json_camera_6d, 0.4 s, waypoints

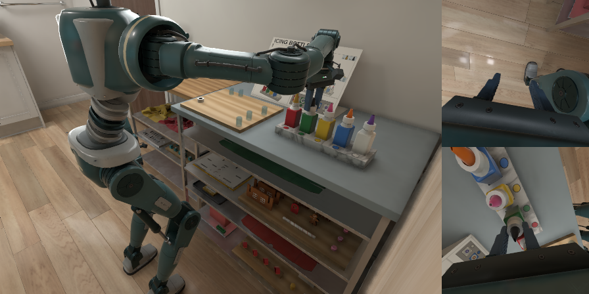R 310 -140 851, -2 85 53, -88 24 -42, 30. L -462 142 1363, -2 86 52, 71 38 -60, 61. Base. Camera 1309, 1 -85 -53
{"right": {"position": [0.310, -0.140, 0.851], "rotation": [0.481, 0.471, -0.740, -0.876, 0.241, -0.417], "gripper": 0.030}, "left": {"position": [-0.462, 0.142, 1.363], "rotation": [0.707, -0.355, 0.611, 0.706, 0.378, -0.598], "gripper": 0.061}, "base": [0.000, 0.000, 0.000]}

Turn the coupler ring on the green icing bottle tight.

{"right": {"position": [0.309, -0.139, 0.850], "rotation": [-0.138, 0.514, -0.847, -0.990, -0.091, 0.107], "gripper": 0.041}, "left": {"position": [-0.462, 0.142, 1.362], "rotation": [0.707, -0.354, 0.611, 0.706, 0.378, -0.598], "gripper": 0.061}, "base": [0.000, 0.000, 0.000]}
